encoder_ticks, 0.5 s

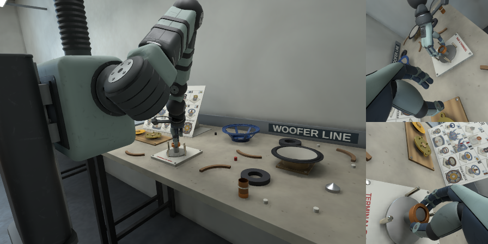R joints 132 -9 33 120 5 21 -21, 410 50 58, 0 0 -100, 70 71 0, 31, tips 13 16 104, 20 61 105, 5 60 105, -9 35 47. L joints 145 71 42 118 50 -30 -105, 411 258 171, 1 0 -100, -34 94 0, 35, tips 12 -16 105, 20 -63 106, 6 -63 106, -9 -34 55. Torso joints 742. Base. Camera -169 -565 351, 70 68 -23, 68 -73 -7
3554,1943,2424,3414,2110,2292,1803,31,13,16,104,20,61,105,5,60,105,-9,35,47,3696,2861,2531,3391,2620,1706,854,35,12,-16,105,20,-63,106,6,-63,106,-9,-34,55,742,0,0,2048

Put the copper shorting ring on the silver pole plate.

3526,1937,2418,3403,2111,2308,1794,16,14,28,102,19,54,104,5,55,104,-9,35,47,3696,2861,2531,3391,2620,1706,853,35,13,-16,105,20,-63,105,6,-64,106,-9,-34,55,742,0,0,2048
